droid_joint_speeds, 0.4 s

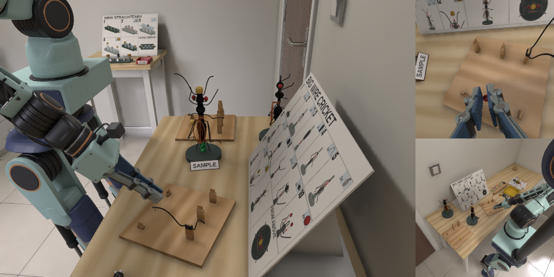R joints 109 64 43 135 -24 -4 104, 328 -230 64, 62 17 -77, 27 -96 0, 10. Torso joints 427. Base. Camera 532 -727 489, -12 86 -49, 99 12 -5

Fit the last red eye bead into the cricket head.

[-0.32, -0.21, 0.27, 0.00, 0.14, 0.25, 0.06, 1.00, 0.000, 0.000, 0.000, 0.000]
